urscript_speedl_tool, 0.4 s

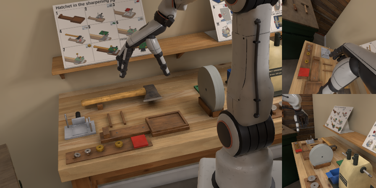R -37 467 1110, 0 100 0, -98 0 19, 136, tips 21 -16 175, 30 148 177, 6 149 178, -18 150 173, -40 147 146. Base. Camera 743, -5 45 89, 99 10 0

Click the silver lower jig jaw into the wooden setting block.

speedl(in_tool([0.001, 0.001, 0.000, 0.00, 0.00, 0.00]), a=5)
rq_move(0)
set_thumb([0.000, 0.000, 0.000])
set_index([0.000, 0.000, 0.000])
set_middle([0.000, 0.000, 0.000])
set_ring([0.000, 0.000, 0.000])
set_little([0.000, 0.000, 0.000])
set_base([0.124, 0.157, 0.208])
